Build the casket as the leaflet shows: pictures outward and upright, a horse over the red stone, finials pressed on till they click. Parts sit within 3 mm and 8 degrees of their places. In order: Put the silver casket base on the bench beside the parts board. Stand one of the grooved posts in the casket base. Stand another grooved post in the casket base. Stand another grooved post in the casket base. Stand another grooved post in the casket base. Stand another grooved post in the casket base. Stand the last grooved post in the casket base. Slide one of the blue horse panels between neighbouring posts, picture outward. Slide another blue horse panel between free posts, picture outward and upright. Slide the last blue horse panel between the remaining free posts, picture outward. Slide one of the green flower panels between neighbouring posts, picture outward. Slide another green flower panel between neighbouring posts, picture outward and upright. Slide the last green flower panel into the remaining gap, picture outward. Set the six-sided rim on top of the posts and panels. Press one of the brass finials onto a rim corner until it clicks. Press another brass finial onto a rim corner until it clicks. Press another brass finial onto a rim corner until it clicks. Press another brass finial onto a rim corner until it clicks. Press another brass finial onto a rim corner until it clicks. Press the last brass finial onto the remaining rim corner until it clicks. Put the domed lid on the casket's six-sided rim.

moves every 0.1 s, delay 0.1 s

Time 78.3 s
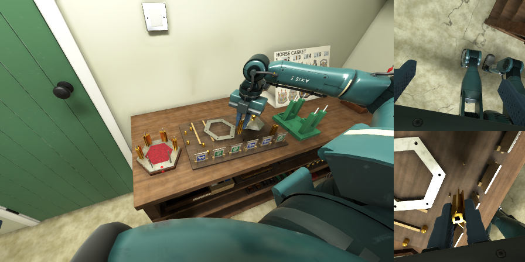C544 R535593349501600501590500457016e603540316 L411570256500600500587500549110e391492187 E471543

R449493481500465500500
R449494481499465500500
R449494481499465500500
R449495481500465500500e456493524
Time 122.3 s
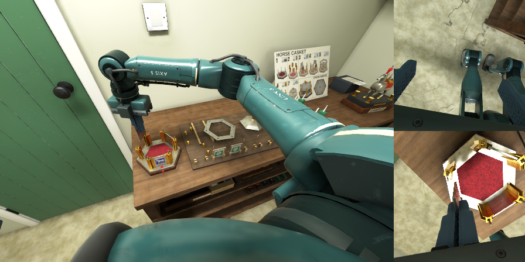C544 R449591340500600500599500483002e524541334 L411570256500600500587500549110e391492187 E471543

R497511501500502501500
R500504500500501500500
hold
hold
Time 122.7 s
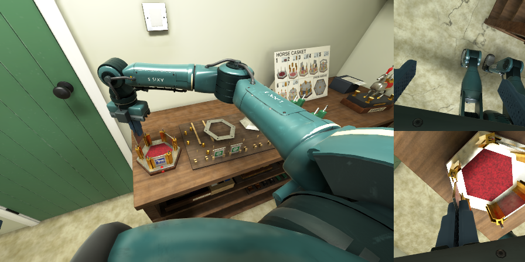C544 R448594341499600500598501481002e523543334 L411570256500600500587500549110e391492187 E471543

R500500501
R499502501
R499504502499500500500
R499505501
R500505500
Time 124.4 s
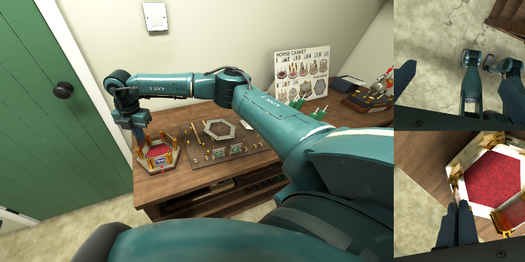C544 R447603341499600499598501481002e523547334 L411570256500600500587500549110e391492187 E471543

R500506500
R500505500
R500505500
R500505500
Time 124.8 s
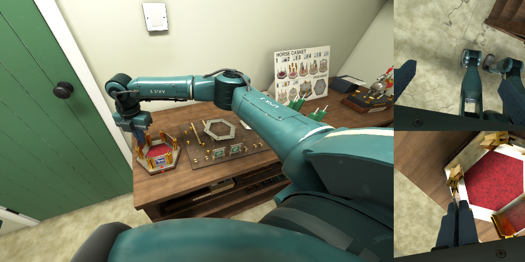C544 R447605341499600499598501481002e523548334 L411570256500600500587500549110e391492187 E471543

R500506500
R500506500
R500506500
R500505500
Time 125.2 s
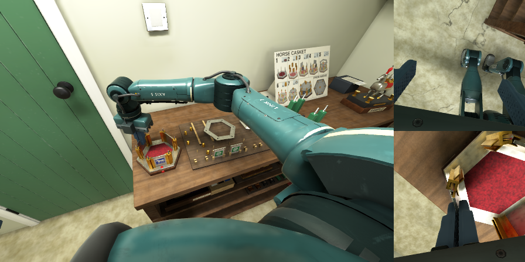C544 R447608341499600499598501481002e523549334 L411570256500600500587500549110e391492187 E471543

R500505500
R500506500
R500506500
R500505500
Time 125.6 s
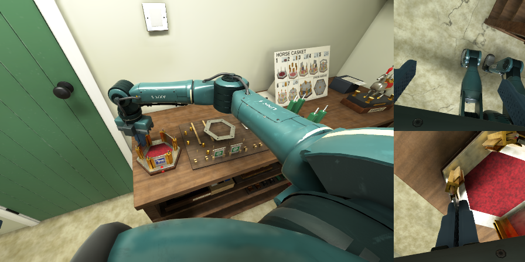C544 R447610341499600499598501481002e523551333 L411570256500600500587500549110e391492187 E471543

R500503500
hold
hold
R500501500500500500516
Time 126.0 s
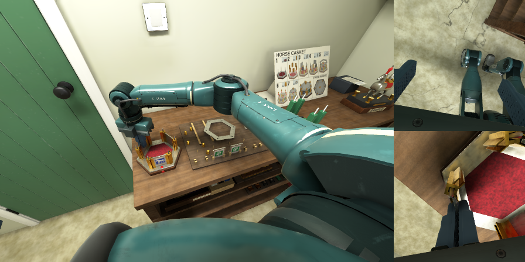C544 R447611341499600499598501481002e523551333 L410570256500600500587500549110e391492187 E471543

hold
hold
hold
hold
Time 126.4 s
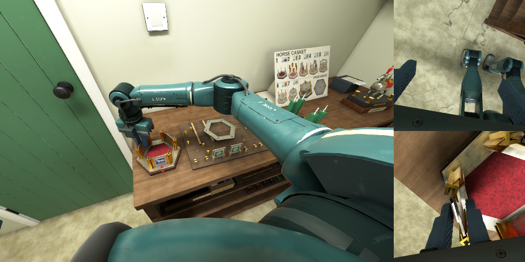C544 R447611341499600499598501481018e523551333 L411570256500600500587500549110e391492187 E471543

hold
R500494500
R500484500
R501473500500499500500
R504465500500497500500
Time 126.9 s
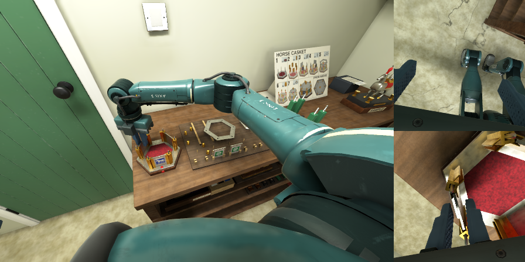C544 R448605341499600499598501481018e523548334 L411570256500600500587500549110e391492187 E471543

R513467499500489500500
R527476498500478500500
R539487497500470500500
R543495497500466499500
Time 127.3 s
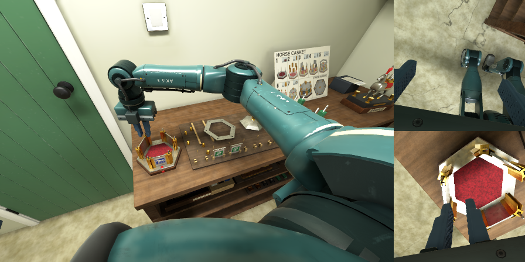C544 R458594340499600499600501509018e534543337 L411570256500600500587500549110e391492187 E471543

R544499497500465499500
R544501497499465499500
R544503497499465500500
R544504496499465500500
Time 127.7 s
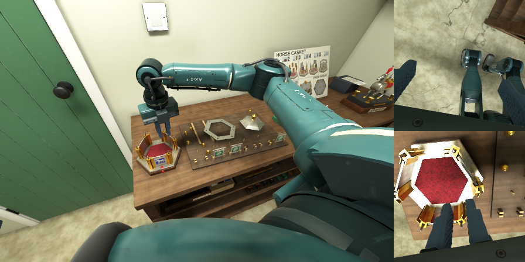C544 R476594339500600499582500557018e552544338 L410570256500600500587500549110e391492187 E471543

R544505496500465499500
R544505497500465499500
R545506497500465500500
R545507497499465500500
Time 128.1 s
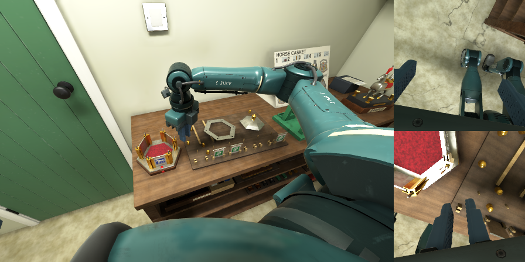C544 R495597337500600500544500590018e570545335 L411570256500600500587500549110e391492187 E471543

R544508497499465500500
R543508497500465500500e542498481
R540509497500467500500
R536510497500471499500
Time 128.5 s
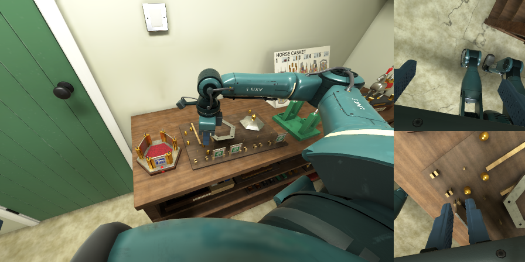C544 R514601336500600500491500600018e588545327 L410570256500600500587500549110e391492187 E471543

R528511498500478499500
R518511499500486500500
R510509499499492500500
hold
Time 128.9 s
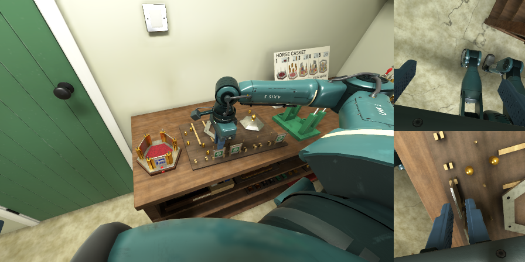C544 R521605335500600500473500596018e596546321 L411570256500600500587500549110e391492187 E471543

hold
hold
R500504499501499500500
R500510498
R500515498500499500500
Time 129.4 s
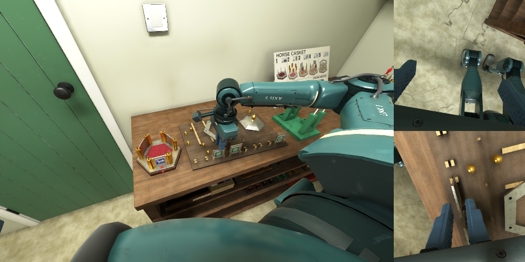C544 R522606335500600501471499596018e596547321 L411570256500600500587500549110e391492187 E471543

R499516499
R500516500
R500514500
R500509500
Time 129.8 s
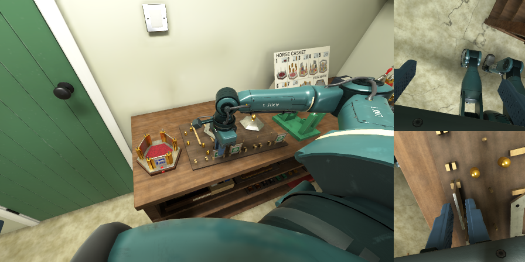C544 R521614335500600500471500596018e595549322 L411570256500600500587500549110e391492187 E471543

R500503500
hold
R500500500500500500482
R500500500
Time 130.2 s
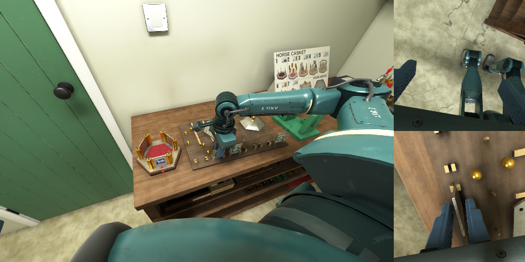C544 R521614335500600500471500596017e595549322 L411570256500600500587500549110e391492187 E471543

hold
hold
hold
hold
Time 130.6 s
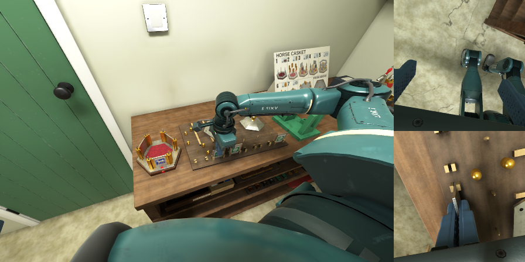C544 R521614335500600500471500596002e595549322 L411570256500600500587500549110e391492187 E471543

R500490500
R498479500
R491469499500503500500
R482465498500507500500
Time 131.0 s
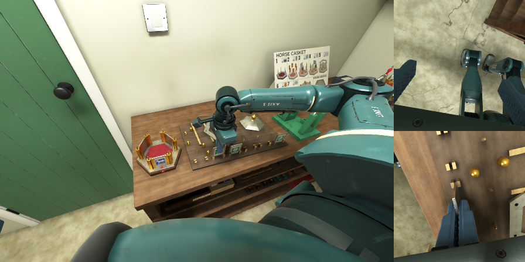C544 R520607334500600500472500596002e594547322 L410570256500600500587500549110e391492187 E471543

R467466496500514500500e471490520
R455471495500519500500e456489526
R447477494500522500500
R445482493500523500500
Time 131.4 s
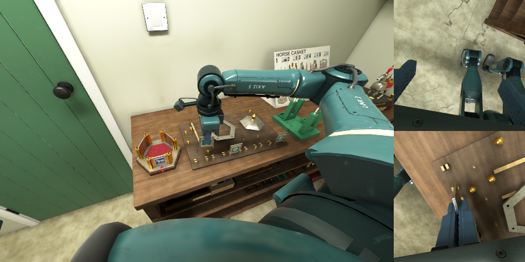C544 R503594332500600500497500600002e579542332 L411570256500600500587500549110e391492187 E471543

R444485493500523500500
R443488493501523500500
R443491493501524500500
R442492493501524501500
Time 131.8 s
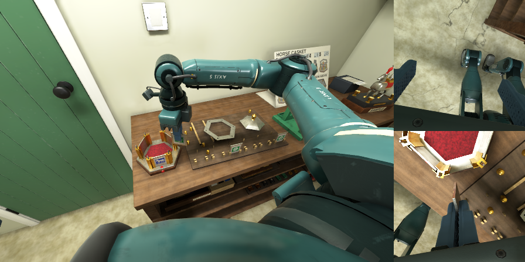C544 R476588329501600500535499594002e554540338 L411570256500600500587500549110e391492187 E471543

R444495494500524501500
R446499494500523501500
R454507495501520501500
R465514496501515501500
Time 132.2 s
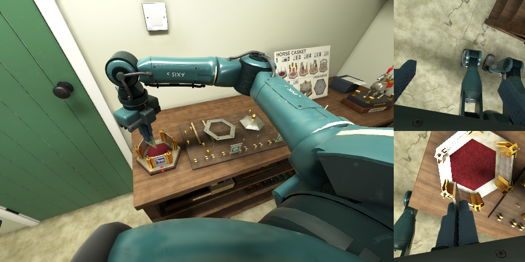C544 R457588327501600500559500580002e532539336 L411570256500600500587500549110e391492187 E471543

R481518498500508501500
R493518500500503500500
R499511501
R500504500
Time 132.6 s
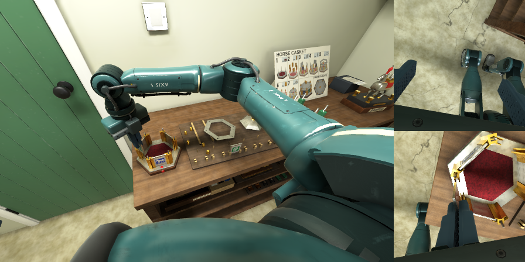C544 R452594326501600500565500576002e527543335 L410570256500600500587500549110e391492187 E471543

R500500500
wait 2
R501502501499501501500
R502503502499501502500
R501505501
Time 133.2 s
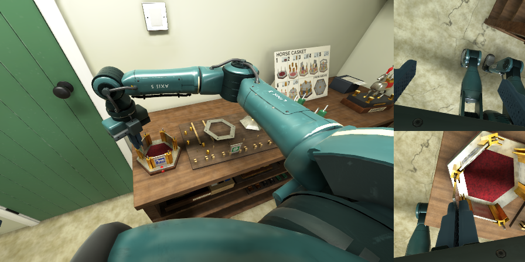C544 R452595327499600499566501575002e528543335 L411570256500600500587500549110e391492187 E471543

R500505500
R500506499
R500506500
R500506500
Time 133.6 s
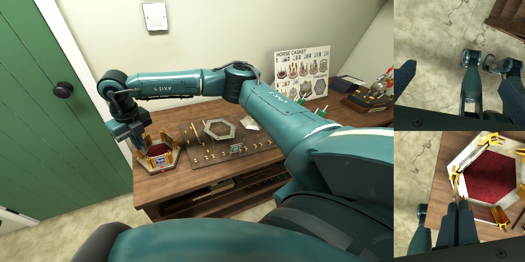C544 R452597327499600499566501575002e528544336 L411570256500600500587500549110e391492187 E471543

R500505500
R500505500
R500506500
R500506500
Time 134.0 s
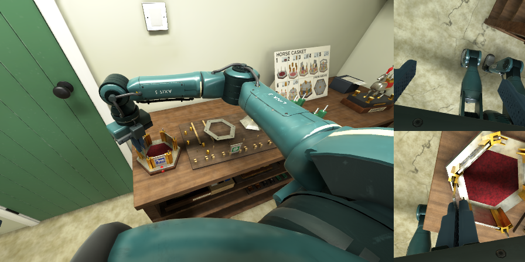C544 R452600327499600499566501575002e528546335 L411570256500600500587500549110e391492187 E471543

R500505500
R500505500
R500506500
R500506500
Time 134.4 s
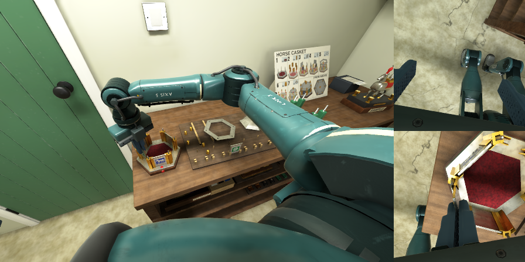C544 R452602327499600499566501575002e528547335 L411570256500600500587500549110e391492187 E471543

R500505500
R500505500
R500505500
R500506500
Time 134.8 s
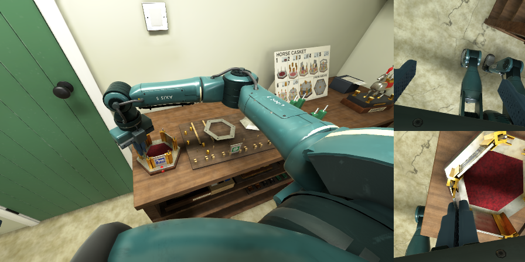C544 R452604327499600499566501575002e528548335 L411570256500600500587500549110e391492187 E471543

R500506500
R500505500
R500505500
R500506500
